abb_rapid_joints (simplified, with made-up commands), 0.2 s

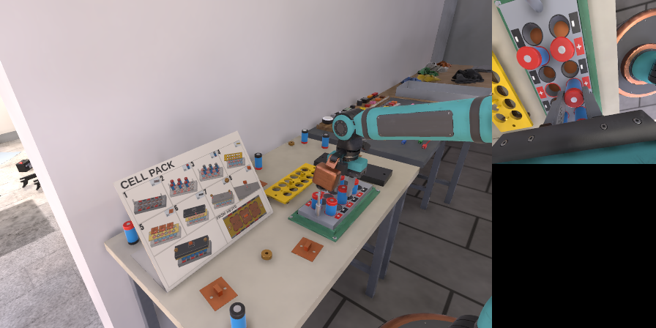R joints 26 -13 121 0 72 -106, 465 -195 82, 0 0 -100, -98 18 0, 31. Base. Camera 284 624 605, 50 -73 -46, -84 -54 -5
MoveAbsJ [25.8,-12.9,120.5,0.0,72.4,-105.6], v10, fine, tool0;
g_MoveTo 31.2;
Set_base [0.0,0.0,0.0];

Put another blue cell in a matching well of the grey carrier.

MoveAbsJ [25.9,-12.8,121.3,0.0,71.4,-105.6], v40, fine, tool0;
g_MoveTo 0.0;
